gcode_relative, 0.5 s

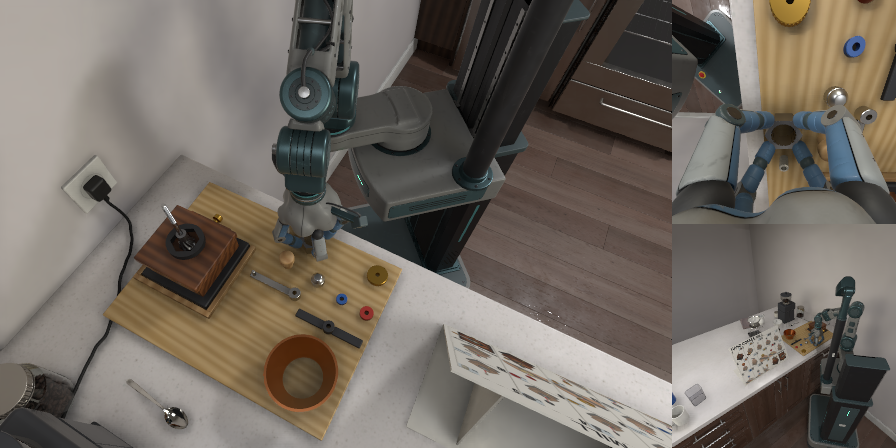R 321 247 951, 0 0 -100, 100 7 0, 41, tips 0 -30 157, 30 0 157, 0 30 157, -30 0 157. Base. Camera 377 648 1699, -13 -49 -87, -97 24 1

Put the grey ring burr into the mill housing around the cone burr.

G91 G1 X19.8 Y-1.3 Z60.9 A0.0 B0.0 C0.0 S26.3
